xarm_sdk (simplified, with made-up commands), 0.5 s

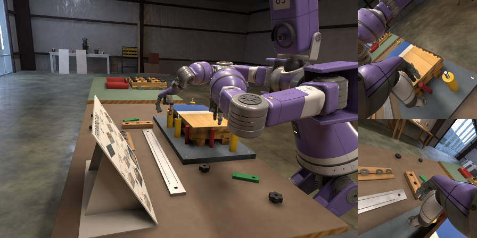R 577 -306 129, 0 -2 -100, 82 -57 1, 51, tips 15 14 124, 24 80 125, 6 80 125, -10 40 66. L 344 -65 169, 0 0 -100, 2 100 0, 49, tips 15 -15 124, 24 -79 125, 6 -79 126, -10 -40 66. Base. Camera 551 912 450, -4 -96 -28, -100 2 6
right.set_servo_cartesian([576.8, -305.6, 129.2, 179.5, 0.8, 55.2])
right.set_gripper_position(456)
right.move_thumb(14.6, 13.6, 124.4)
right.move_index(23.8, 80.2, 125.1)
right.move_middle(6.0, 80.0, 125.2)
right.move_ring(-9.9, 40.2, 65.7)
left.set_servo_cartesian([344.3, -65.1, 168.7, -179.9, -0.2, 179.1])
left.set_gripper_position(434)
left.move_thumb(15.2, -14.9, 124.1)
left.move_index(23.9, -78.8, 125.3)
left.move_middle(6.4, -79.0, 125.5)
left.move_ring(-9.7, -40.0, 65.7)
base.move(0.0, 0.0, 0.0)

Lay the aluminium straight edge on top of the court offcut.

right.set_servo_cartesian([618.0, -235.3, 93.1, 179.9, 0.7, 90.1])
right.set_gripper_position(565)
right.move_thumb(14.5, 8.4, 124.4)
right.move_index(23.9, 85.7, 125.1)
right.move_middle(6.0, 85.6, 125.2)
right.move_ring(-9.9, 40.2, 65.4)
left.set_servo_cartesian([437.0, -27.7, 156.1, -180.0, -0.1, 215.4])
left.set_gripper_position(508)
left.move_thumb(15.1, -11.0, 124.1)
left.move_index(24.0, -83.4, 125.3)
left.move_middle(6.4, -83.5, 125.5)
left.move_ring(-9.8, -40.7, 65.0)
base.move(0.0, 0.1, 0.0)
